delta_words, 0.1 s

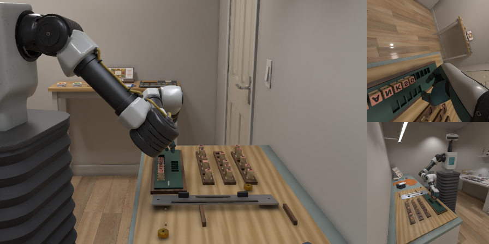R -46 462 1356, 31 95 6, -56 13 82, 13, tips 16 27 124, 15 67 126, 6 43 73, -10 41 65, -22 40 58. Base. Camera 546, 0 26 97, 100 -1 0

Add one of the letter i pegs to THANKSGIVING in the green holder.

R right 22 down 1 near 7 cw 20 tipleft 3t500500500i500500500m500500501r500500501l501500501 B500500500
